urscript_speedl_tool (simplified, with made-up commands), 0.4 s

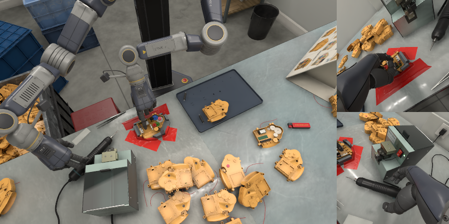R -338 656 235, 12 95 28, 73 10 -67, 60, tips 15 10 124, 23 84 125, 6 85 125, -10 40 66, -21 39 60. L -129 705 416, 0 100 0, -37 0 93, 0, tips 33 -79 94, 29 -110 121, 5 -40 64, -10 -37 59, -22 -38 54. Base. Camera 738, -4 86 51, 100 4 0

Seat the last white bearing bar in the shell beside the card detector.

right: speedl(in_tool([0.000, 0.000, 0.000, 0.00, 0.00, 0.00]), a=5)
right: rq_move(94)
right: set_thumb([0.000, 0.000, 0.000])
right: set_index([0.000, 0.000, 0.000])
right: set_middle([0.000, 0.000, 0.000])
right: set_ring([0.000, 0.000, 0.000])
right: set_little([0.000, 0.000, 0.000])
left: speedl(in_tool([0.011, 0.003, -0.002, -0.01, -0.01, -0.18]), a=5)
left: rq_move(255)
left: set_thumb([0.000, 0.000, 0.000])
left: set_index([0.000, 0.000, 0.000])
left: set_middle([0.000, 0.000, 0.000])
left: set_ring([0.000, 0.000, 0.000])
left: set_little([0.000, 0.000, 0.000])
set_base([0.000, 0.000, 0.000])
